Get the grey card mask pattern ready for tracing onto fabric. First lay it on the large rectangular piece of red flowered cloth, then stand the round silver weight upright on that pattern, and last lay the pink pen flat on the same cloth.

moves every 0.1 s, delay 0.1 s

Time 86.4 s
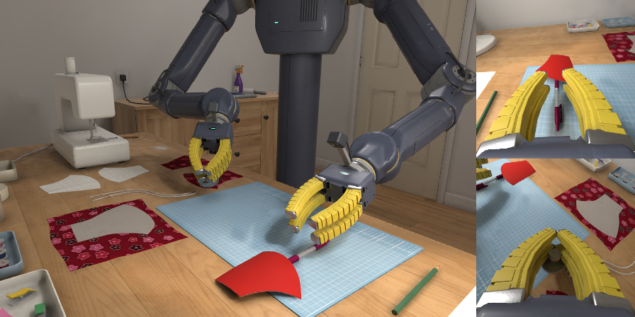C515 R482558442487558419401500515000e438525559 L528561382430531435432499573025e631513472

R497493498
hold
hold
hold
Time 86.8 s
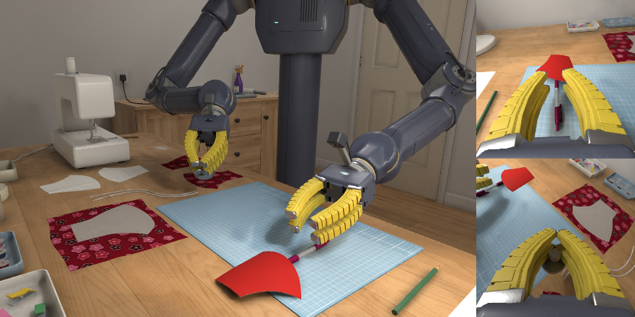C515 R480555441487558419401500515000e437524559 L528561382430531435432499573025e631513472

R493498494499501500500
R484496487497503501500
R474494480495504501500
R467494476494505501500
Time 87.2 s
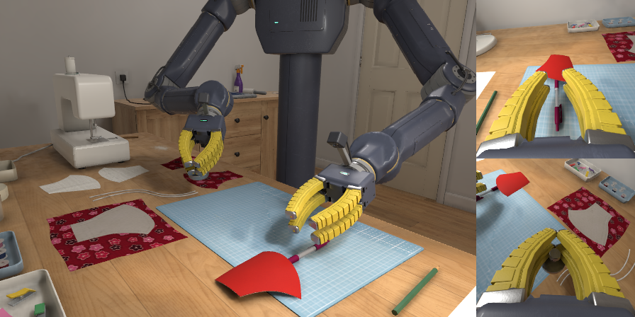C515 R474554436484554417402500519000e437523557 L528561382430531435432499573025e631513472

R463496473494506501500
R464499473493506502500
R465502473493506502500
R464504474493506502500
